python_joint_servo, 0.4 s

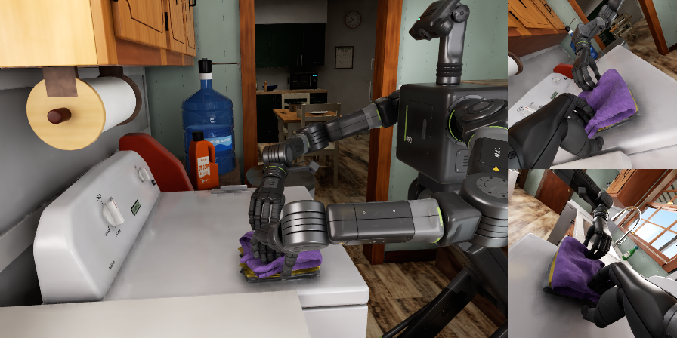R joints 72 7 -79 73 81 -39 -15, 509 179 950, 9 28 -96, 28 91 29, 34, tips 15 22 124, 21 72 125, 4 71 125, -12 72 122, -28 74 109. L joints 59 57 -55 64 125 -77 -82, 512 345 950, 7 -28 -96, -22 93 -29, 35, tips 15 -22 124, 21 -71 125, 4 -72 125, -12 -72 122, -28 -74 109. Torso joints 329. Base. Camera 593 1048 1353, -4 -96 -26, -100 5 -2
right.servo_j([1.248, 0.113, -1.379, 1.266, 1.409, -0.679, -0.258])
right.gripper.move(0.034)
right.move_thumb(0.015, 0.022, 0.124)
right.move_index(0.021, 0.072, 0.125)
right.move_middle(0.004, 0.071, 0.125)
right.move_ring(-0.012, 0.072, 0.122)
right.move_little(-0.028, 0.074, 0.109)
left.servo_j([1.037, 0.996, -0.963, 1.116, 2.179, -1.345, -1.423])
left.gripper.move(0.035)
left.move_thumb(0.015, -0.022, 0.124)
left.move_index(0.021, -0.071, 0.125)
left.move_middle(0.004, -0.072, 0.125)
left.move_ring(-0.012, -0.072, 0.122)
left.move_little(-0.028, -0.074, 0.109)
torso.move(0.329)
base.move(0.000, 0.000, 0.000)

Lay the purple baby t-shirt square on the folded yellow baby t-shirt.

right.servo_j([1.279, 0.125, -1.363, 1.296, 1.410, -0.711, -0.226])
right.gripper.move(0.035)
right.move_little(-0.027, 0.074, 0.109)
left.servo_j([1.068, 1.008, -0.951, 1.130, 2.173, -1.373, -1.386])
left.move_thumb(0.015, -0.021, 0.124)
left.move_ring(-0.012, -0.071, 0.121)
